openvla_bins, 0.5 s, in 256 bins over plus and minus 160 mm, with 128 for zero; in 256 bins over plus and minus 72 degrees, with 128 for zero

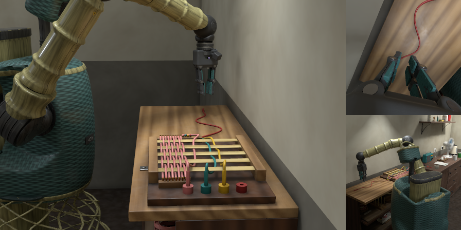R 122 -95 1611, 3 98 17, -96 7 -27, 22. Base. Camera 432, 0 -97 -26

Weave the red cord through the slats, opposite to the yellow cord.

122 141 185 129 156 136 51 128 128 128
